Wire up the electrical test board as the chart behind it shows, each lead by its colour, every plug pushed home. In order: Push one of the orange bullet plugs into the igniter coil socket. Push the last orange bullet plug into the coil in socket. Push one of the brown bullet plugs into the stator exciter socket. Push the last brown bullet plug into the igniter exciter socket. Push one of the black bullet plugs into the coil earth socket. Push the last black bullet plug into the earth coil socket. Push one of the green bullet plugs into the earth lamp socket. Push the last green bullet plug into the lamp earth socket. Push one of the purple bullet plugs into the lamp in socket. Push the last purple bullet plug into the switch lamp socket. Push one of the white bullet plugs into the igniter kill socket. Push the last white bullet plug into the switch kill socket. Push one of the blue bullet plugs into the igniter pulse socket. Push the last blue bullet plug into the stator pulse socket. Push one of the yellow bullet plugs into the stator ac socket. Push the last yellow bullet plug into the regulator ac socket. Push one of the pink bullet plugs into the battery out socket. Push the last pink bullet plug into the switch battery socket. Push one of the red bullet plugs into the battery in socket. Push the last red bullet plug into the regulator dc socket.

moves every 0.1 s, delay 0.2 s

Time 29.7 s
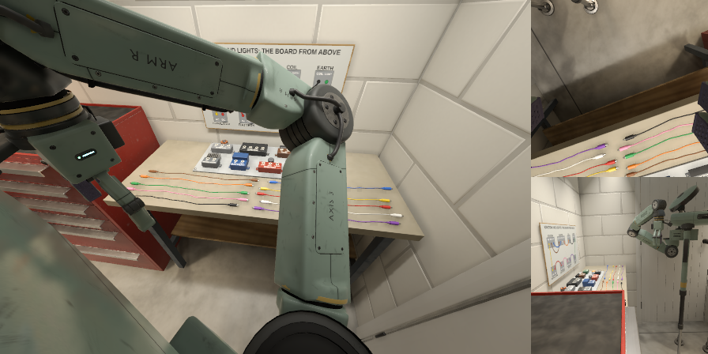C542 R444557295500600500414500551120e522533321 E531542

hold
B501501504
B504504516
B509509532
B513513546
B516516558
B518518566
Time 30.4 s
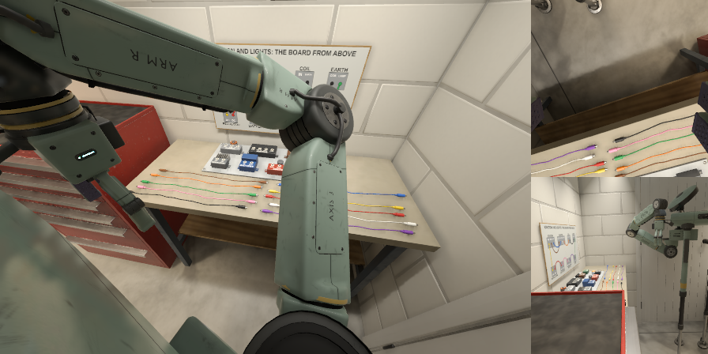C542 R444557295500600500414500551120e525533319 E531542

B518519568
B518518567
B516517561
B514514551
B511511540
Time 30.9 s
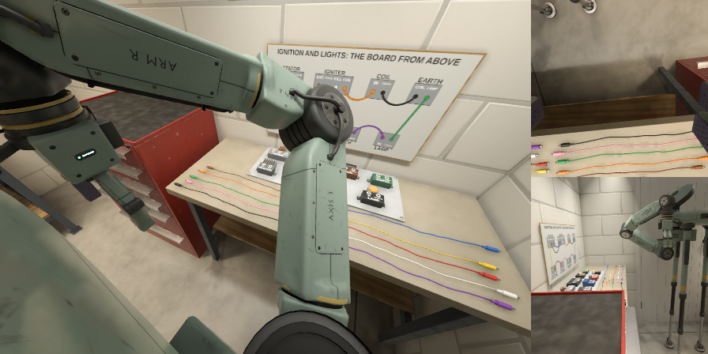C542 R444557295500600500414500551120e525533319 E531542

B507506525
B502502510
hold
hold
hold
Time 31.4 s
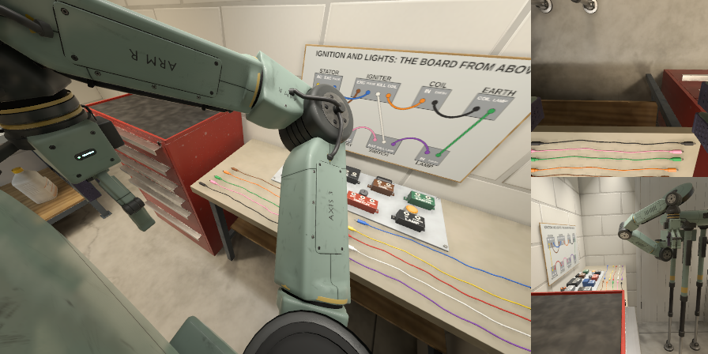C542 R444557295500600500414500551120e522533321 E531542

hold
hold
R500501500
R500505500e500505500
R500512500e500513500
R500520500e500520500
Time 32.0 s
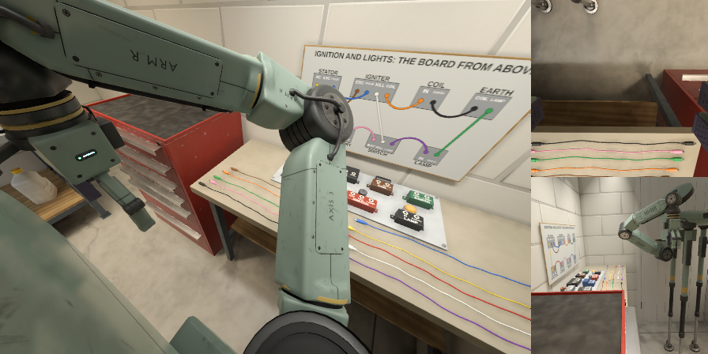C542 R444557295500600500414500551120e522532321 E531542

R500525500e501523501
R500526500e501523501
R500523500e501521500
R500521500e500521500
R500519500e500521500
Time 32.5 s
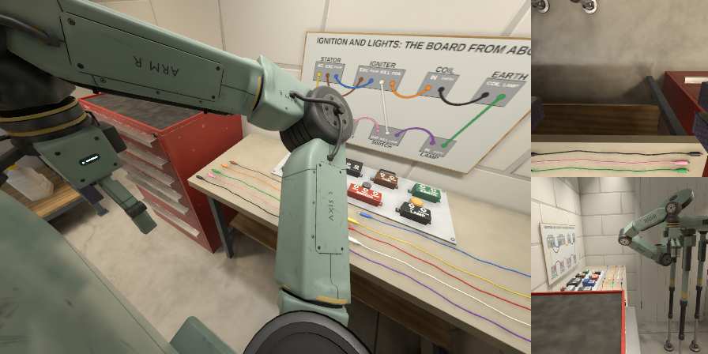C542 R444559295500600500414500551120e522533322 E531542

R500520500e500522500
R500517500e499519499
R500511500e499514499
hold
hold
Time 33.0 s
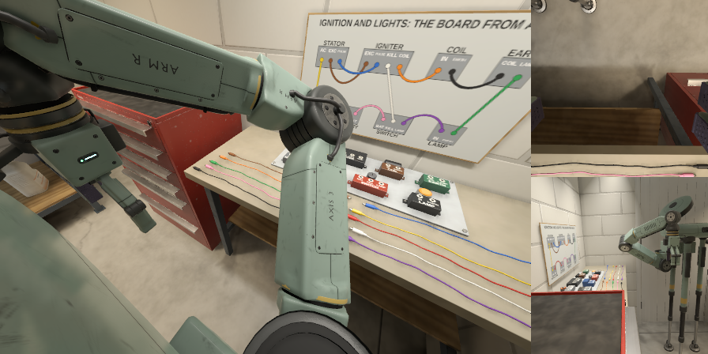C542 R444557295500600500414500551120e522532321 E531542

hold
hold
hold
E491500
R500500500 E467501
E436503
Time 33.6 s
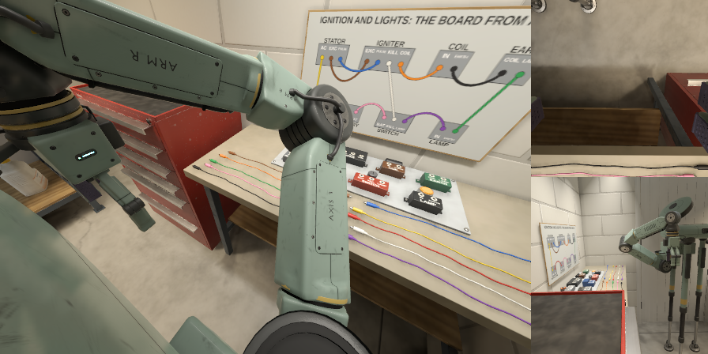C542 R443557295500600500414500550120e521533321 E531542

E408504
E398504
E409503
E440502
hold
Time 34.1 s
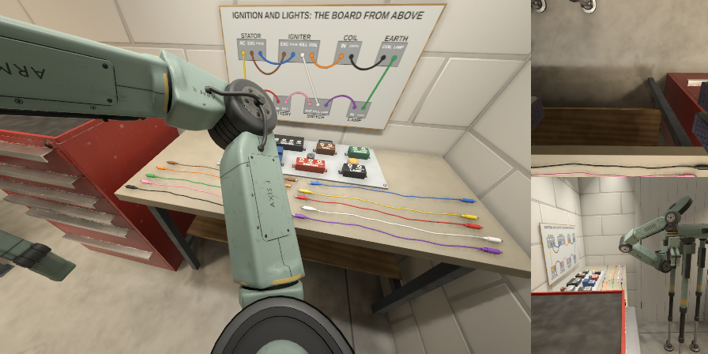C543 R421556265500600500401500510120e482532321 E506543

hold
hold
hold
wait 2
R515503508500502500460
R531505517500506500460
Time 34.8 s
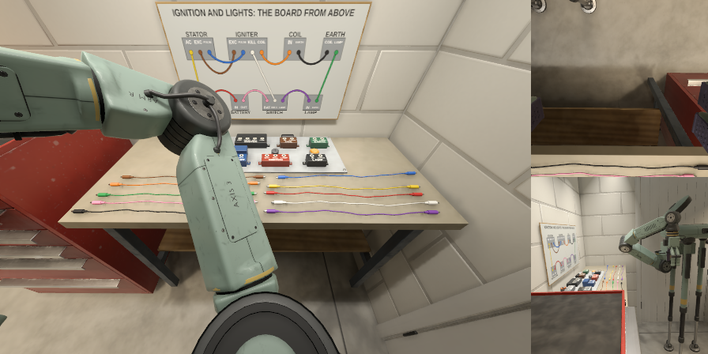C543 R418556256500600500400500500120e472532319 E500543

R542507524500510500460
R546508526500513500500
R549508527500515499500
R549508528500516499500e564510508
R548508527500516499460e571507501
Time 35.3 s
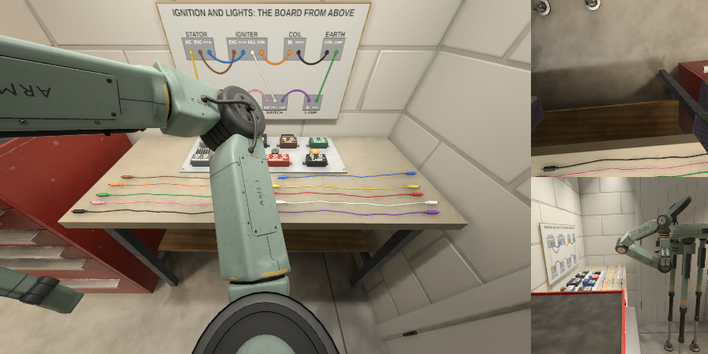C543 R437560267499600500401499516117e495539328 E500543

R548508527500515499460e575507493
R549508527500515498460e582503481
R549508528500516498462e588500467
R549508527500516499500e585501456
R549508527500516499500e579504448
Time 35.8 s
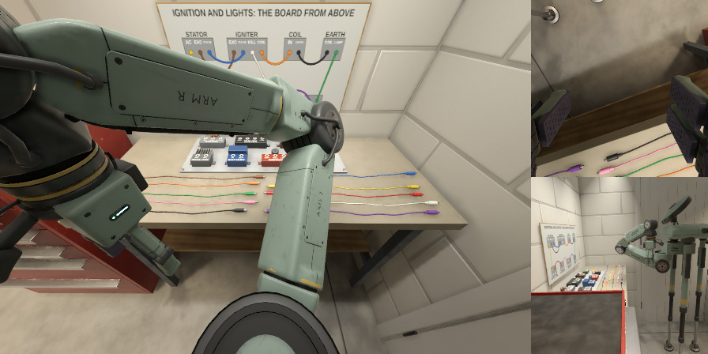C543 R465565283500600500411500546070e538542321 E500543

R548508527500515499500e569503441
R548508527501515499500e561503435
R549508528501516499500e550501431
R550508528500516499500e540499429
R548507527500515500500e528495431
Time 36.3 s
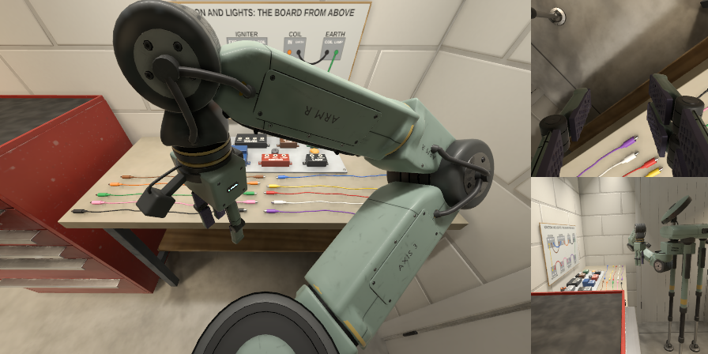C543 R489569296500600500427500568050e574544289 E500543

R547507527501515500500e519498443
R549508528501516499500e512498452
R549508528501516499500e508499461
R548508527501515499500e506504473
R548508528501515499500e502499477
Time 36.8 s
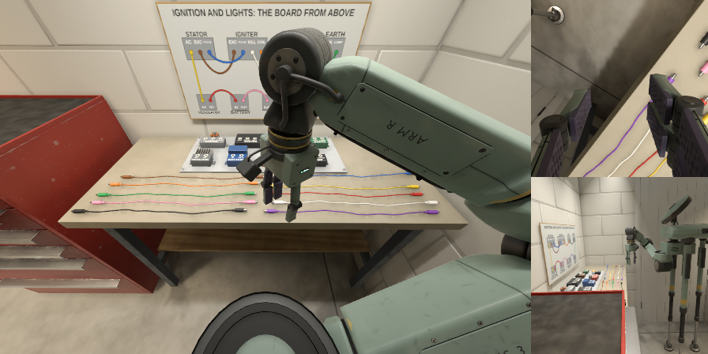C543 R515573311499600499449500586050e584544260 E500543

R548508528501515499500e499493479
R549508528501516499500e499496487
R549508528501516499500e501502496
R548508529501516499500
R546508528501515499500
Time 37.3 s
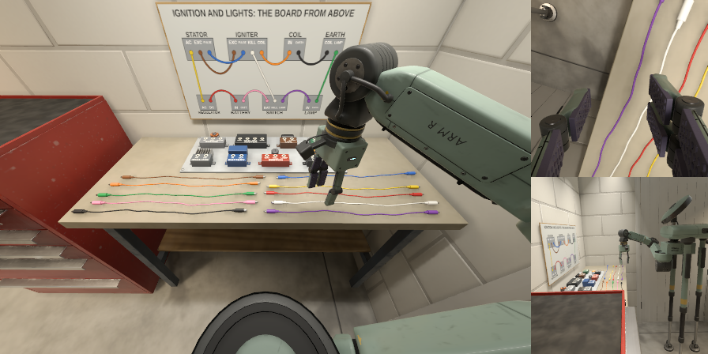C543 R541577325499600499476500597050e585544252 E500543

R542508525500513499500
R537506522500509499500
R529505518501505499500
R516503511501502499500
hold
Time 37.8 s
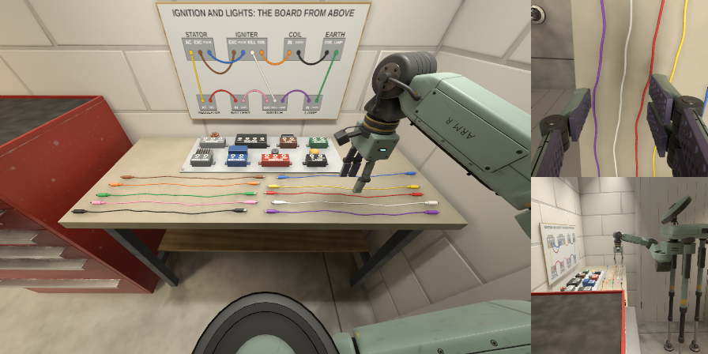C543 R565582339499600499499501600050e586547255 E500543

hold
hold
R484500504
R468500508
R457500511
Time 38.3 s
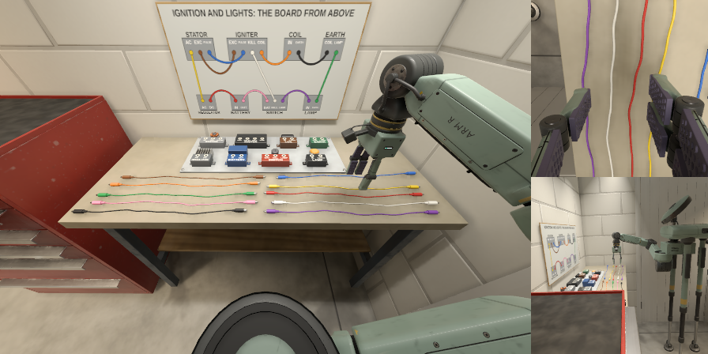C543 R565582340500600500500500600050e586547257 E500543

R452500511
R449501511
R448501512e487487527
R449501512
R450500511
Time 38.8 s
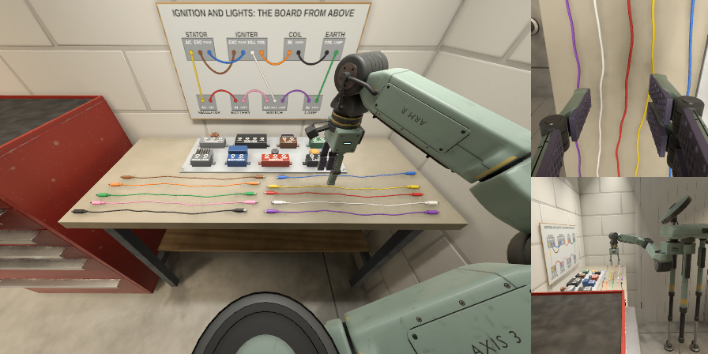C543 R540582346501600500499500600050e581541270 E500543

R449501511e486499535
R448501512e485506540
R448503512e481503539
R449504511
R454507510e478504534
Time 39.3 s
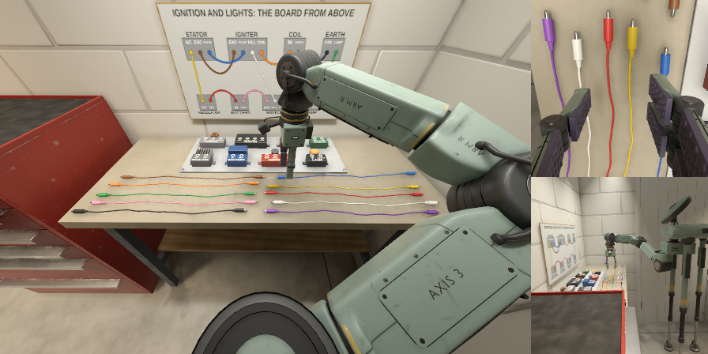C543 R512582352500600500499500600050e571539289 E500543

R458510510e481514535
R465513509
R472512506
R485507503
hold
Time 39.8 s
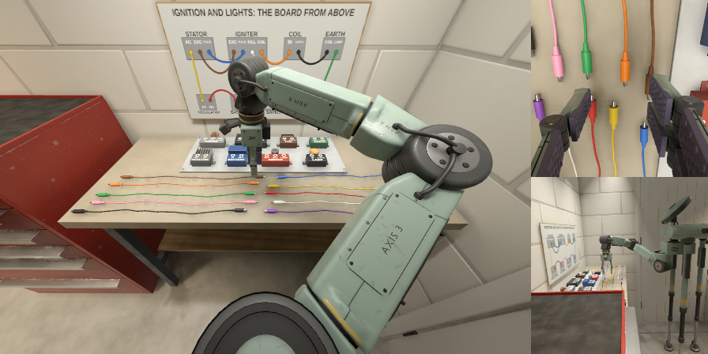C543 R489588357501600499499501600050e561542305 E500543

hold
hold
R501514500500500500469
R501528501
R501532501
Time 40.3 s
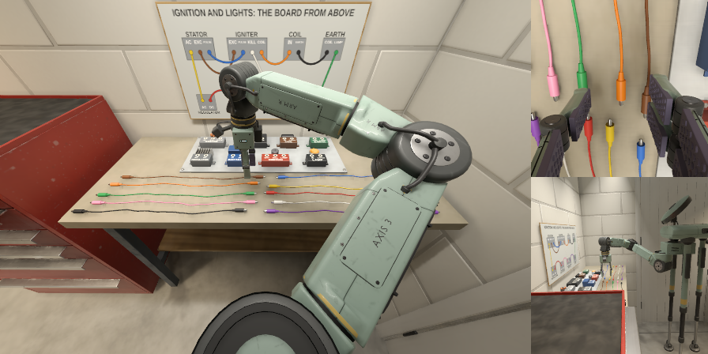C543 R487589357500600500499500600050e560543306 E500543

R500527500
R500520500
R500514500
R501507500
hold
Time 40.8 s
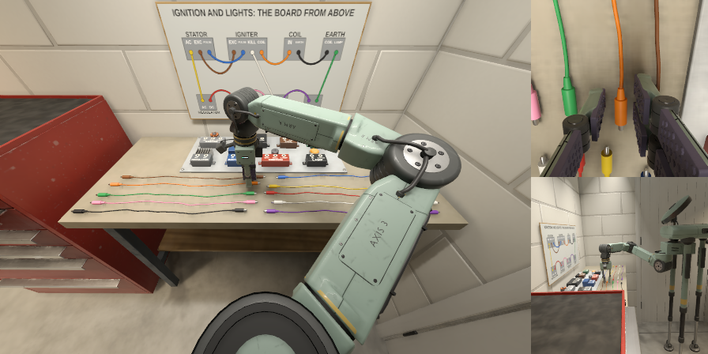C543 R488604358500600500499500600019e562549307 E500543

R500502500500501500500
hold
R500502500500500500500
hold
R500501500
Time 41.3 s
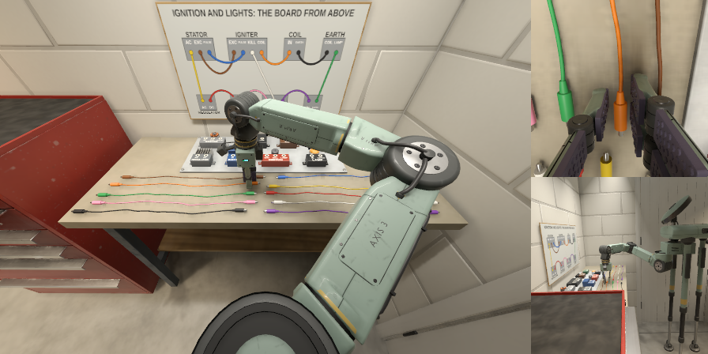C543 R488604358500600500500500600019e562549307 E500543

R501500500500500500490
R501499500500500500490
R500499500500500500481
hold
hold
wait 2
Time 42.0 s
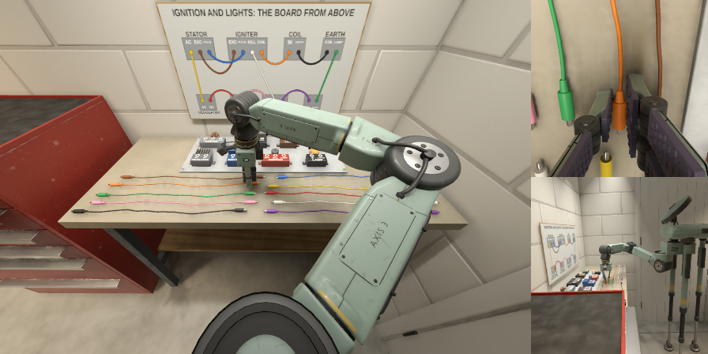C543 R488604358500600500500500600011e562549307 E500543

hold
R500488500501501500500
R500475500502502500500
R501469500506507500500
R502471500509512501500e505490489
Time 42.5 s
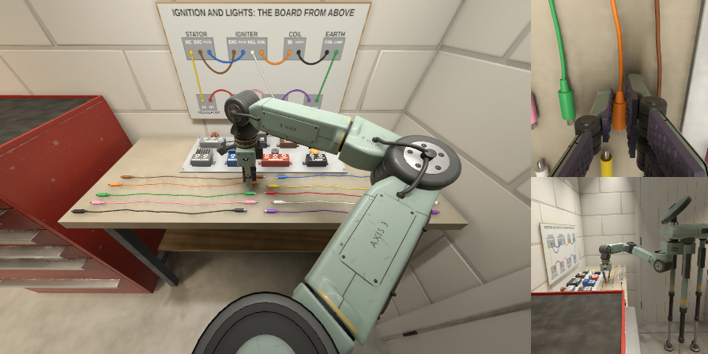C543 R488600358500600501501499600010e562547306 E500543

R504472499511514501500e508499490
R506473499512515502500e510496486
R510476497512514503500e512490479
R514478495511514503500e515499480
R519486493511514504500e519513482
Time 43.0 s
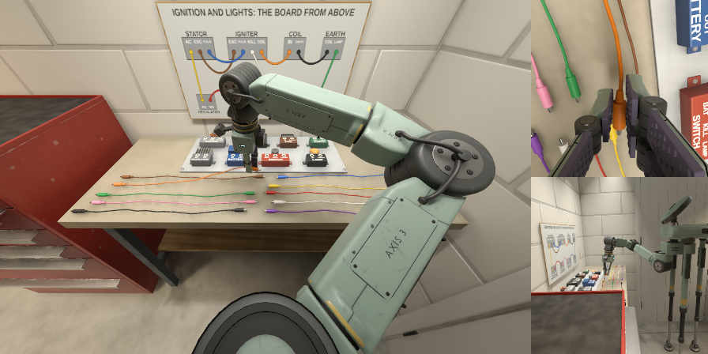C543 R490585357500598520524481595010e567542298 E500543

R523492496512514504500e522515478
R522495505512514505500e517508478
R517495516511514506500e511505484
R510496524511513506500e505504494
R504496528512513506500
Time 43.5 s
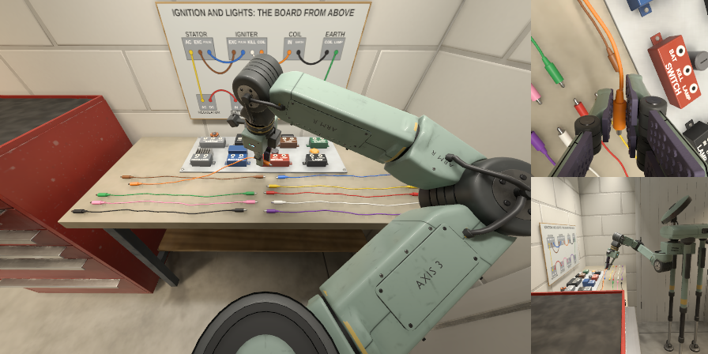C543 R500578357500591541549465579010e576547288 E500543

R500496529513513507500
R499496528513512508500
R498496528513511509500
R497496528512511509500
R496496528512511509500
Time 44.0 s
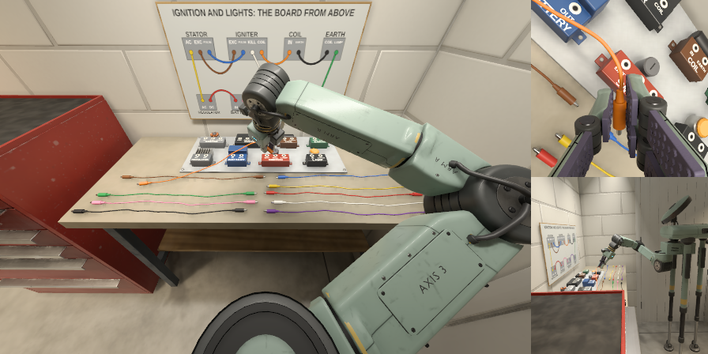C543 R502576372500580560571458556010e576549289 E500543

R496496529513511510500
R497495528513510511500
R497496528512509511500
R497496528512509511500
R496496528512508512500
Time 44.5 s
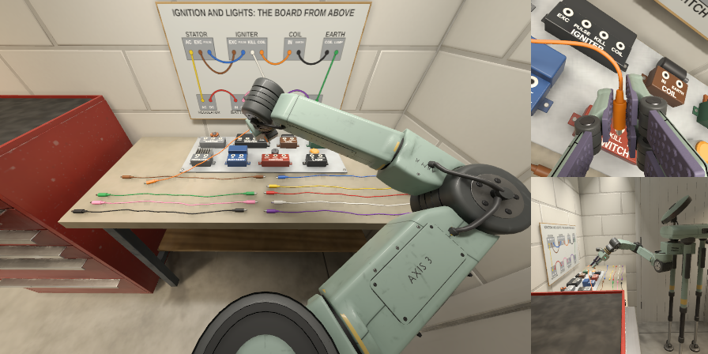C543 R500574389500563577589465529010e575553294 E500543

R497496527513508512500e497511509
R497497528513508513500e496514511
R497498528512507513500e495518513
R497501528512506513500e495525514
R497506526512506513500
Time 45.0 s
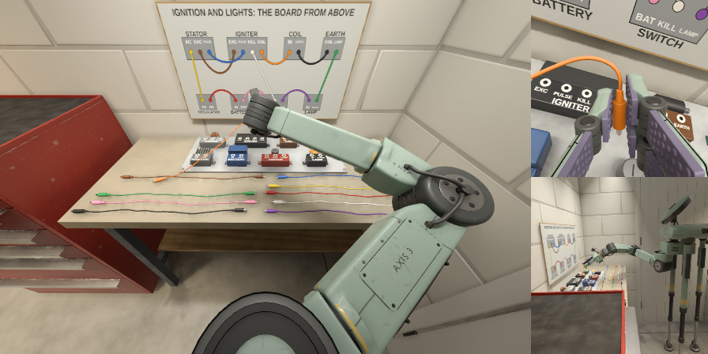C543 R498572403500547589598480510010e573561301 E500543

R497512525512505513506
R499521520508503508500
R499528515504501504500
R499526509
R500522505
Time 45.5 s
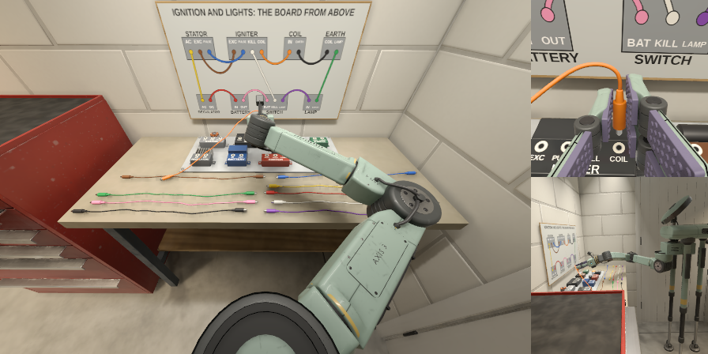C543 R497579415500530595600499500011e570578306 E500543

R500512502
hold
hold
hold
hold
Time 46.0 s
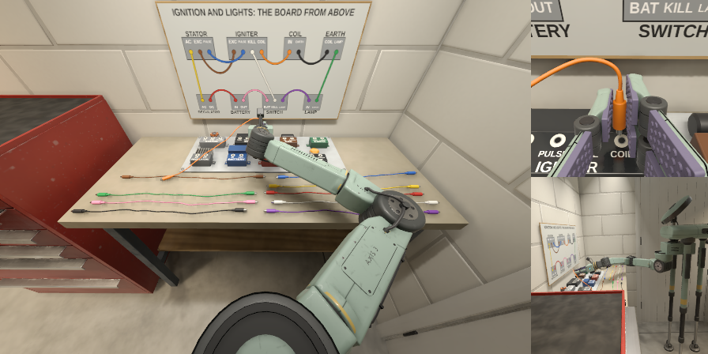C543 R497586418500529596600500500011e570582307 E500543

R501505501e501500499
R502510501e500503499
R502510501e500505499
R501506500e502503498
R500503499497500500500
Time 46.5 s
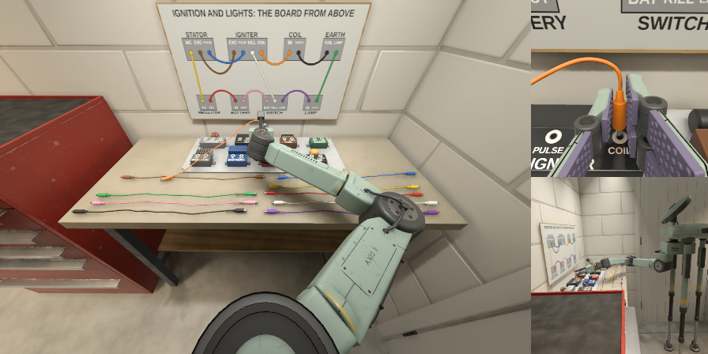C543 R498590418500529596600500500011e570584306 E500543

R500501497494500500500
R500500495490500500500
R499501494488500500490
R499502496491500500500
R499503498
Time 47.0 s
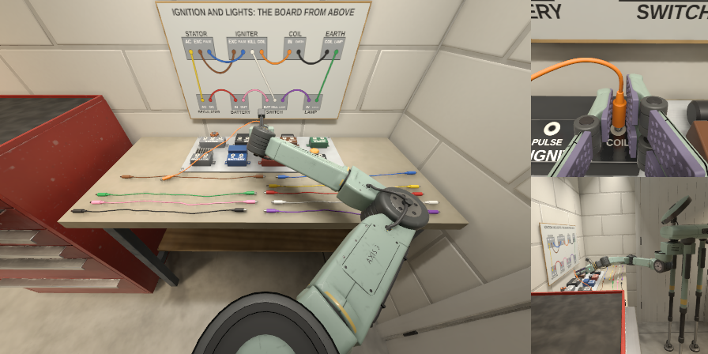C543 R498589417500541591600500500011e569578307 E500543

R499507498
R499511498
R499514499
R499516500
R499516500
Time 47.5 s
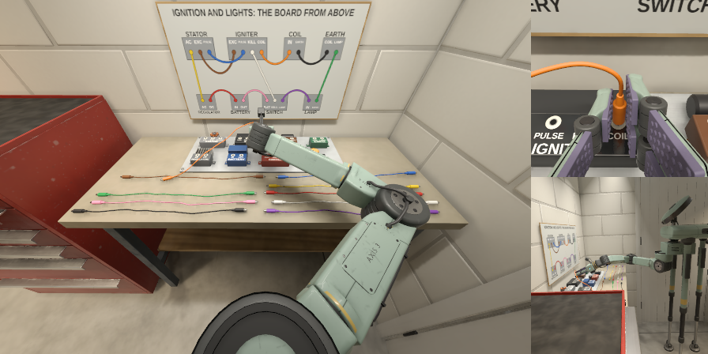C543 R498590417500541591600500500010e569579307 E500543

hold
hold
hold
R499506500
R500501500497500500510
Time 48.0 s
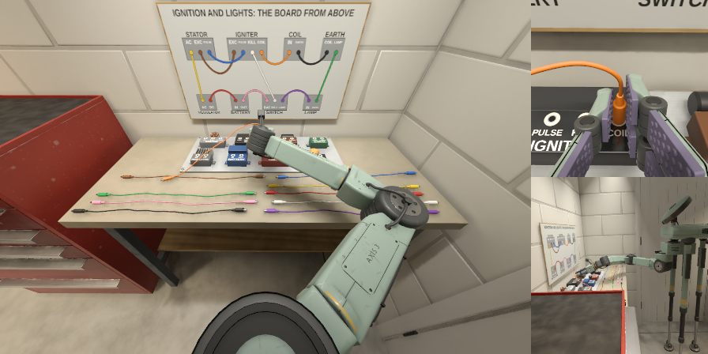C543 R498591417500541591600500500010e569579307 E500543

R500500500
hold
hold
R499498497
R499490487e504490495
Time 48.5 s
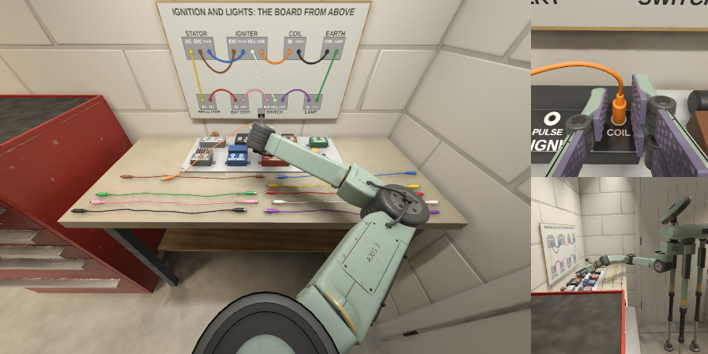C543 R498591416500543590600500500021e569578307 E500543

R498480476499501501500
R493473471494503505500
R487474473489505509529
R479476478488506511500
R473478481487508512500
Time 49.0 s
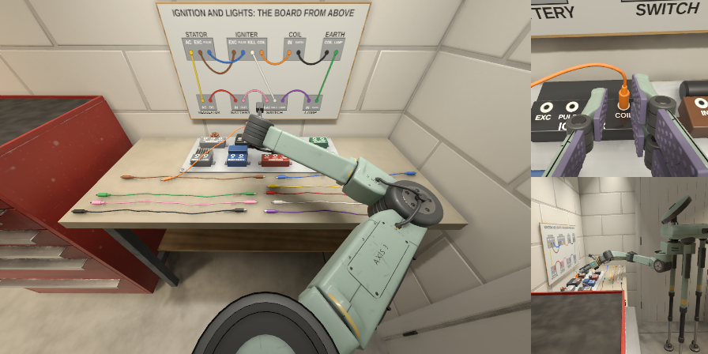C543 R495581405500550586600507496021e570571306 E500543

R467483483486509512500
R465489483486509511500
R464494483487509510500
R465497483488510509500
R465499483487510509500
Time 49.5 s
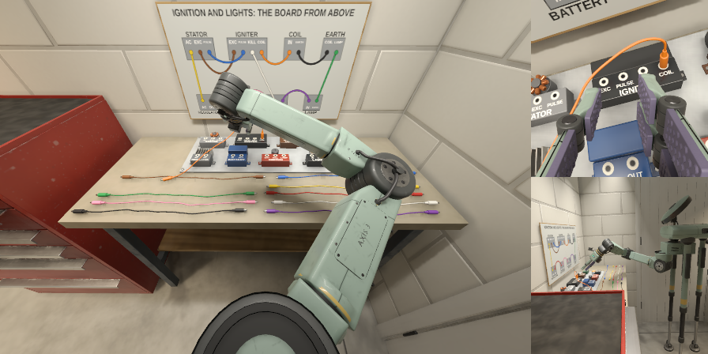C543 R476573394500571570593525475044e556562318 E500543

R463500482487510509500e466488518
R463501483487511508500e468479512
R465501483487512508500e469478509
R465500482487512507500
R464501482487511507500e467487509
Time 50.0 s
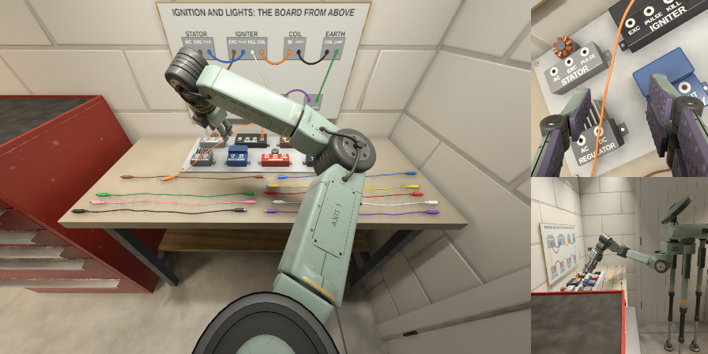C543 R458573385501585553582529451050e538553326 E500543

R464501483487512506500e467483506
R465501483487513506500e466487506
R465503483488513505500e466496507
R465506483488512504500e464502508
R466510483487512503500
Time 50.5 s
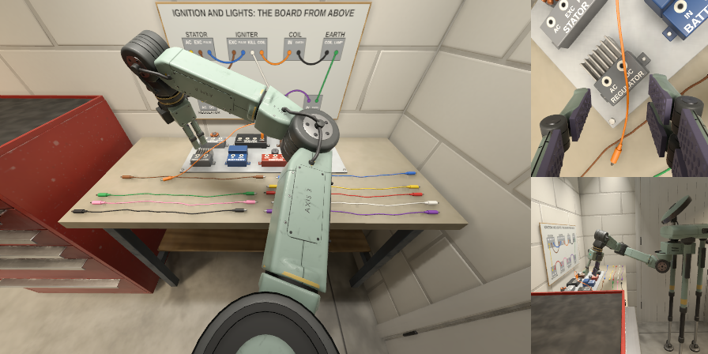C543 R439574376500595530565523427050e519547330 E500543

R467514483487513503500
R469520485487514503500e472502503
R473524487488513502500e476502502
R477525489490511501500
R483524491493507501500
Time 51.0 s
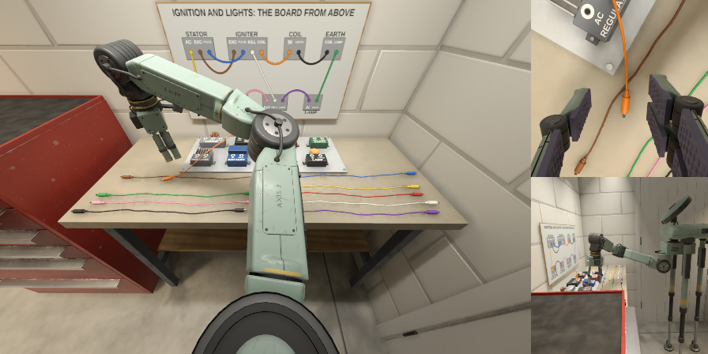C543 R422582367501600507544506410050e502549333 E500543

R491514495497504501500
R497504498
hold
hold
R501513501500499500476
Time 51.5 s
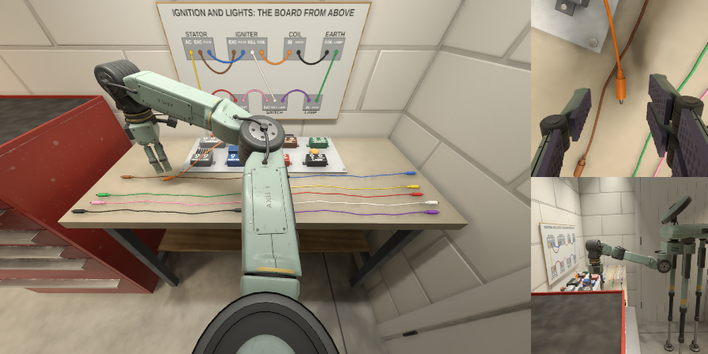C543 R417589365500600500537500407050e498552334 E500543

R502526500500498500500
R502530500500498500500
R501526500
R501519500500499500500
R500513500
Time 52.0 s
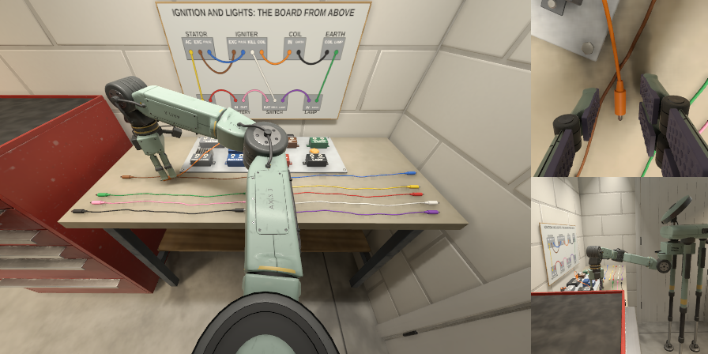C543 R418601365500600500539500408026e501558335 E500543

R500507500
hold
hold
R500502500499500500474
hold
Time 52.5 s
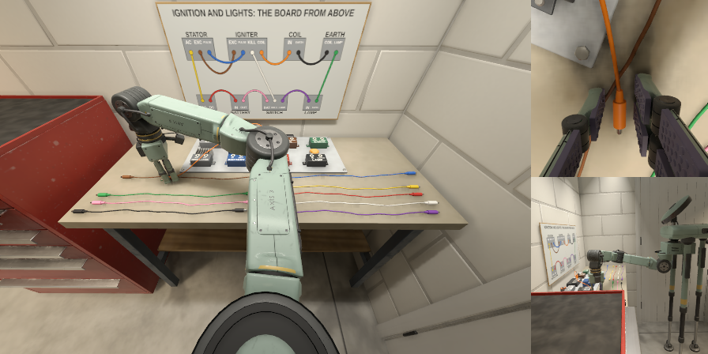C543 R418603365500600501540501408026e502559335 E500543

hold
hold
hold
hold
hold
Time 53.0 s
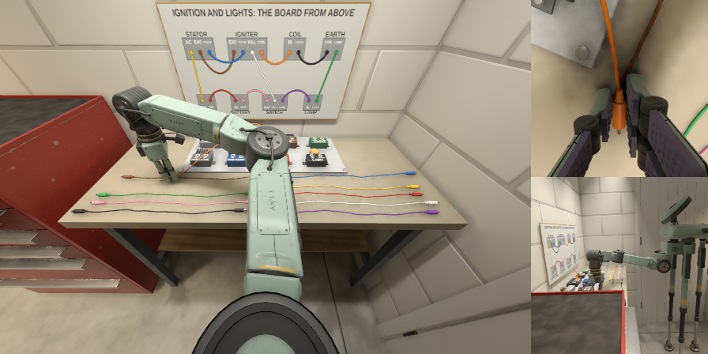C543 R418603365500600500540500408011e502560335 E500543

hold
hold
hold
R502488501
R504473503501499499500
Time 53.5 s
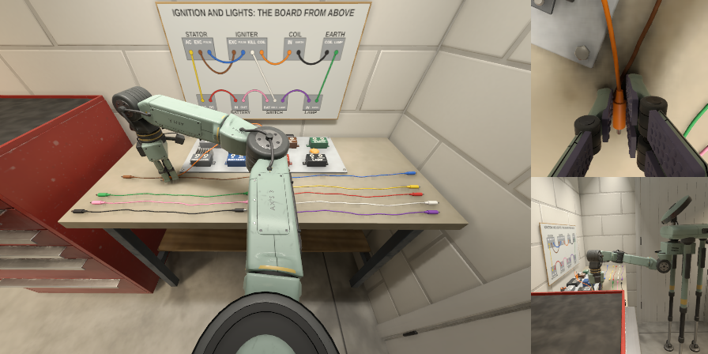C543 R418603365500600500540500408011e502560335 E500543

R508459505505495499500
R513453508509492500500
R523454514512490499500
R532458519513488498500
R539469522513488498500
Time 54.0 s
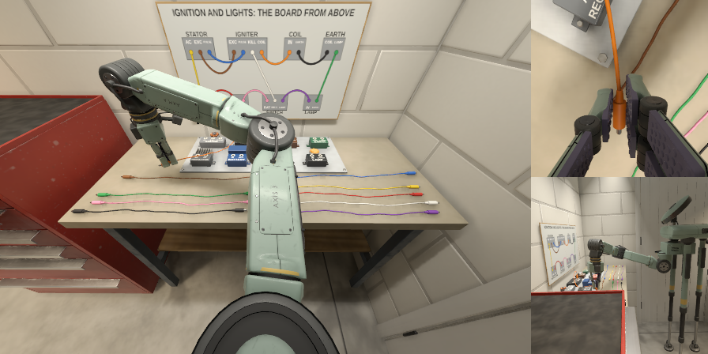C543 R424583369500599512549510414011e506548332 E500543

R544476524513489497500e538492491
R546481526513489496500
R547482527513489496500
R546482526513489496500
R547482527514489494500
